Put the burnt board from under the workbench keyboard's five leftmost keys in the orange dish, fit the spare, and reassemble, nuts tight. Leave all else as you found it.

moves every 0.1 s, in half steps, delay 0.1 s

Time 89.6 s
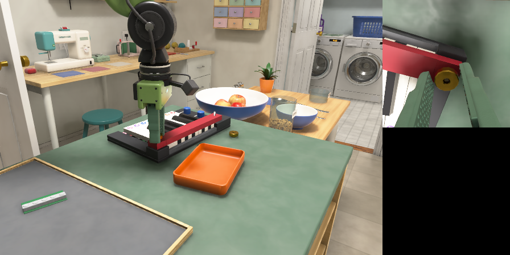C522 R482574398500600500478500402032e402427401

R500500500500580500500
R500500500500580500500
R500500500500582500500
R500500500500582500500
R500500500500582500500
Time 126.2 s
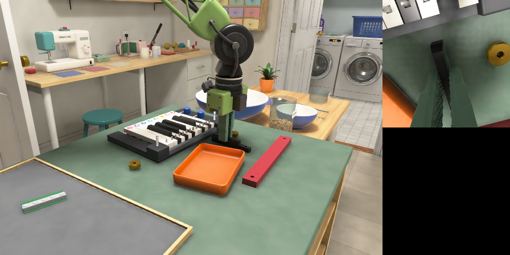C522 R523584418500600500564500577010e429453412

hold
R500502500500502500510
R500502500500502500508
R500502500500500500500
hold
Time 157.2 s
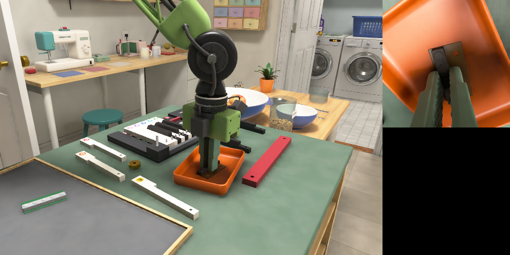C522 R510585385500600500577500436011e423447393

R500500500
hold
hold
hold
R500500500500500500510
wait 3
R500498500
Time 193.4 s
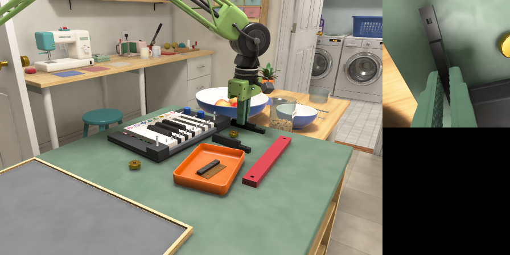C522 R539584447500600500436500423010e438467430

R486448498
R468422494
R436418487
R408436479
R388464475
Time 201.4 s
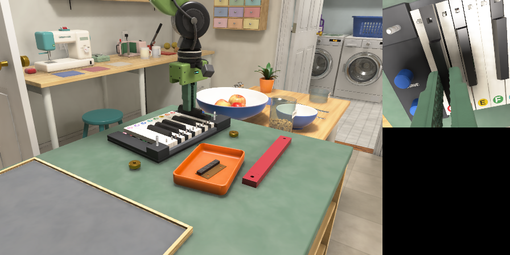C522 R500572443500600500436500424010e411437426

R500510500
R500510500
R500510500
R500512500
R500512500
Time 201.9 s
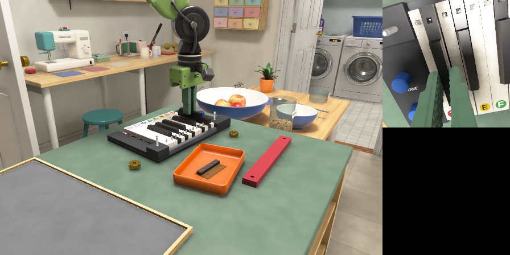C522 R500575443500600500436500424010e412438427

R500512500
R500512500
R500512500
R500510500
R500506500
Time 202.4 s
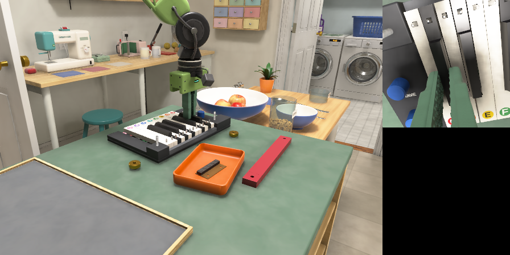C522 R500578443500600500436500424010e414439427

hold
R500500500
hold
R500500500500500500510
R500500500500500500507
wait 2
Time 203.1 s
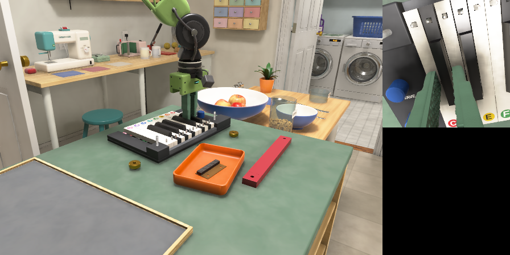C522 R500579443500600500436500424020e414439427

R500498500
R500484500
R502466498500502500504
R522462482500518500500
R548468459500536500509
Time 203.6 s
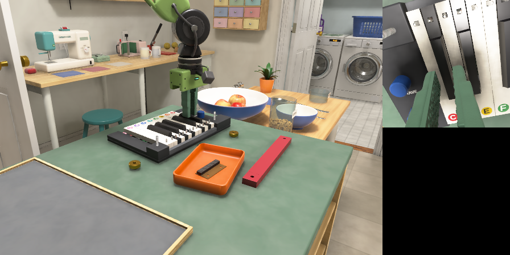C522 R500575443500600500435500424017e412438427

R565480443500552500500
R571486439500564500506
R577496435500568500500
R577500435500568500505
R577502435500568500500
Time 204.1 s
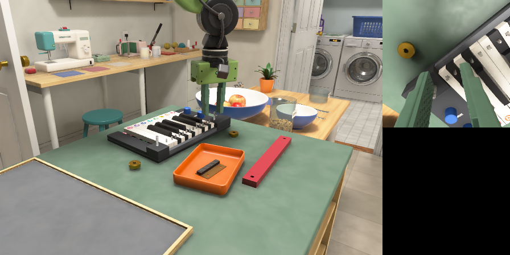C522 R517570429500600500406500465033e420444418

R577506435500568500505
R577510435500568498500
R577514435498568498505
R573522439498562500500
R565530443500554500500
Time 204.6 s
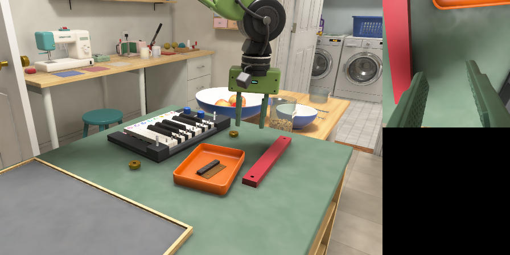C522 R539571411500600500404500529048e434459408

R546530460500534498500
R526526478500514498500
R512516492
hold
hold
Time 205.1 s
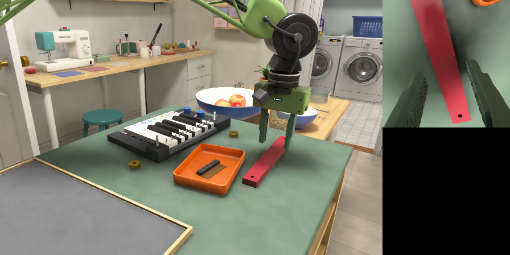C522 R550578402499600500416499555048e443471403

hold
hold
R500508500500500500492
R500520500
R500532500
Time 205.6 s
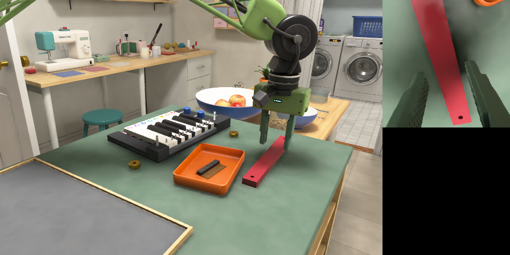C522 R550579402500600500416500554040e443471403

R500536502
R500526500
R500510500500500500479
R500500500
hold
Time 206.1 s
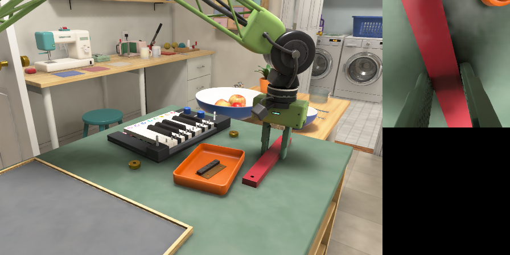C522 R550586402500600500416499554030e445474403

hold
hold
hold
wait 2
R500492500
R498478502
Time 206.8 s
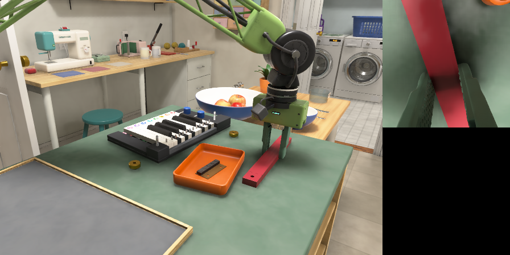C522 R550586402500600500416499554029e445474403

R482452508500502498500
R460432518500506500500
R430428533498508500500
R410444545498508500500
R397458551500508502500
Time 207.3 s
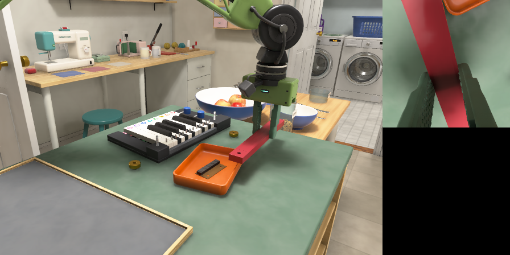C522 R541573406501600500418500557029e436461405

R393474553502508502500
R391488553500508502500
R393494553500508502500
R412508545
R438516531500502502500
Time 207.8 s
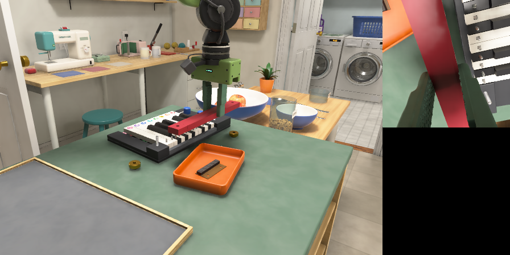C522 R512566420501600500423501564029e415439413

R468518516
R490512504
R500508500
hold
hold
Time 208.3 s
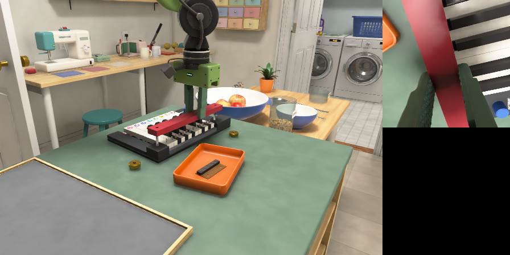C522 R503570424500600500423500564029e412436416

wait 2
R500502500
R500506500
R500510500
R498510498
R498510498
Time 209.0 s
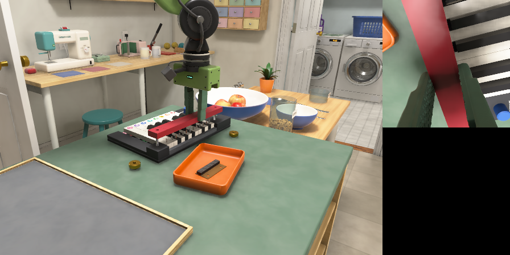C522 R504572424500600500423500564029e413437416

R500512500
R502512502
R500510500
R500510500
R500512500
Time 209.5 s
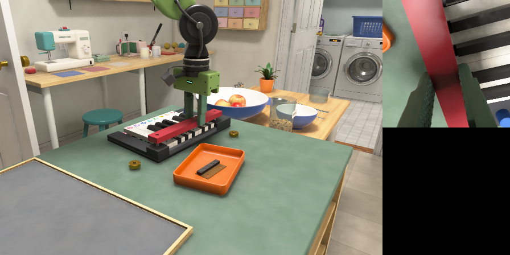C522 R503574424500600500423500564029e414438416

R500512500
R500510500
R500510500
hold
hold
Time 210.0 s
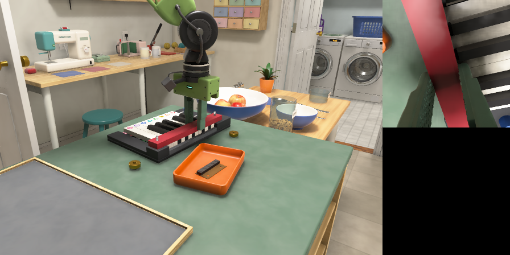C522 R503577424500600500423500564029e416439416

hold
R500502500500500500511
hold
hold
hold
R500492500
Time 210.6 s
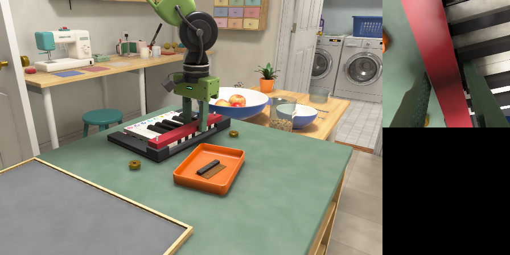C522 R503578424500600500423500564040e416440416

R500474500
R506462500500494500500
R520470504500472500500
R534486508500450500500
R542494510500436500500
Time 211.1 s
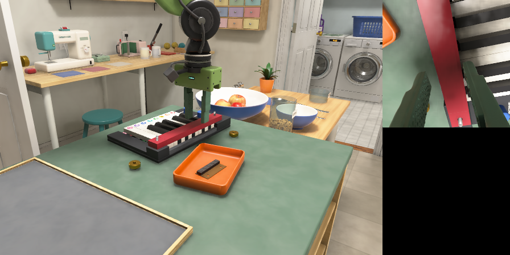C522 R505571425500600500418500557040e414438416

R542498510500430500500
R542502512500428500500
R542500512500426500500
R544502510500428500500
R544502510500428500500
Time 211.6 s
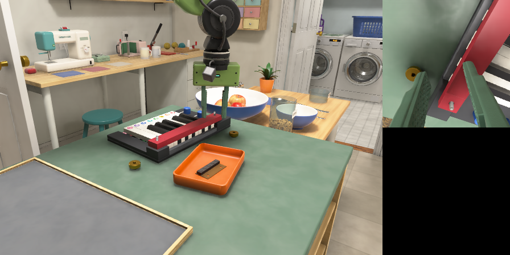C522 R517571428500600500400500494040e421444418

R542508510500428500500
R538514510502428498500
R532522508502430498500
R526528506500438500500
R518528504500458500500
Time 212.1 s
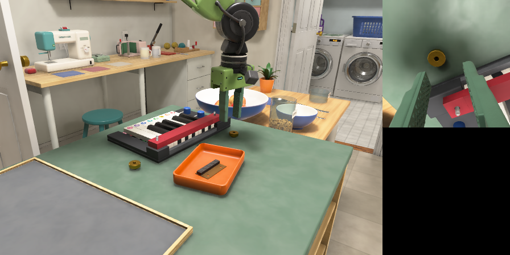C522 R528574430500600500426500432040e428453419

R508526502500478500500
hold
hold
R500498500
hold
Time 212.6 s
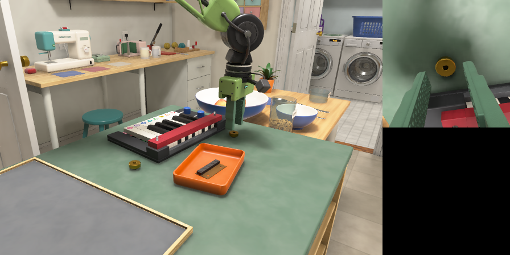C522 R530578431500600500442500418040e431456419

R500504500500500500496
R500510500
R502520502
R500532502
R500536500
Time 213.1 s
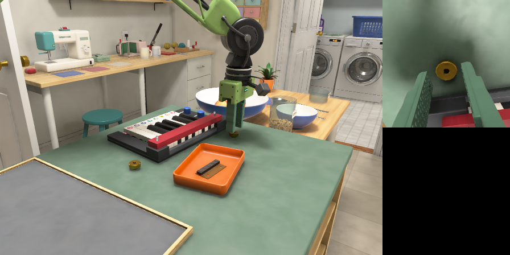C522 R530582431500600500442500419036e432458420

R500524498
R500508500500500500479
hold
hold
hold
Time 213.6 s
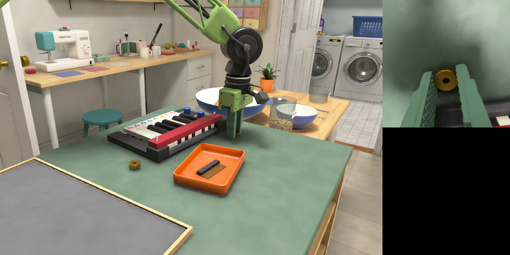C522 R530586431500600500442500419024e434460420

hold
hold
R500500500
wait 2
R500492500
R500482500500496500500
R498466500500474500500
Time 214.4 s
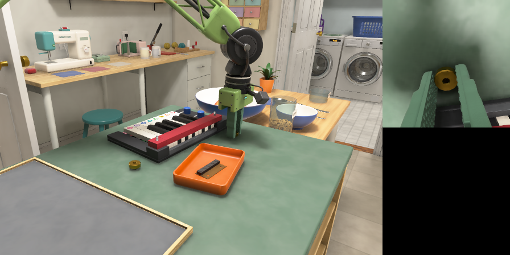C522 R530585431500600500442500419024e434460420

R496456502500450500500
R494454506500436500500
R490456510500430500500
R486456512500428500500
R482458514500428500500
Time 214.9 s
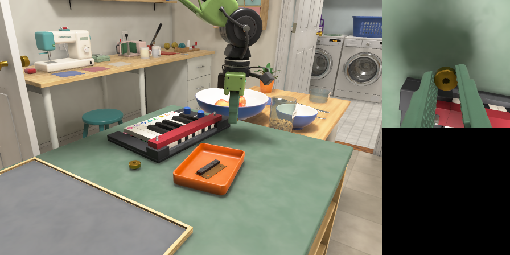C522 R529574432500600500485500401024e429454420

R476466518500428500500
R472470522500428500500
R470480526500426500500
R468494526500430502500
R472510522500444502500
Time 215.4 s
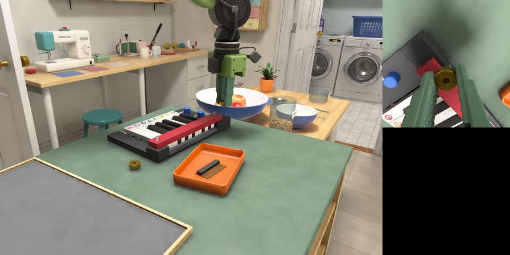C522 R522566437500600500552500415024e422446423

R480524516500462500500
R490526508500480500500
R496516502
hold
hold
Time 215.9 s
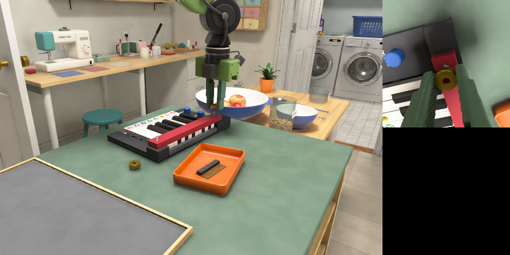C522 R518570441500600500576500435024e421446425

hold
R500502500
R500504502
R502506502
R500508500
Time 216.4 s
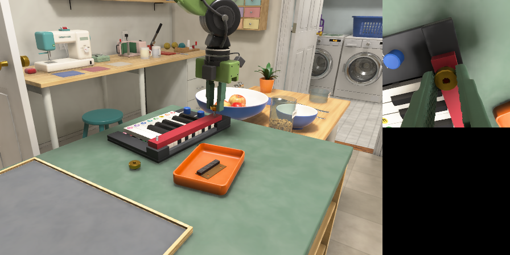C522 R518571441500600500576500435024e421446425

R500510500
R500510500
R500510500
R500506500
hold
